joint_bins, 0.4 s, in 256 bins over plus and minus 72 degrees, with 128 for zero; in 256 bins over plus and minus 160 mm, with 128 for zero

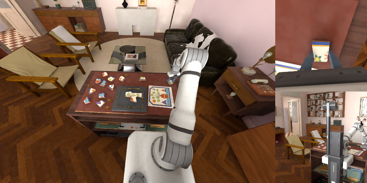R joints 14 53 79 0 49 -30, 686 -152 851, 0 0 -100, 28 -96 0, 42. Torso joints 505. Base. Head 3 52. Camera -1 154 1530, 62 3 -78, 5 -100 0

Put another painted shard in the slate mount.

127 123 129 128 132 127 89 128 128 128 128 128 128
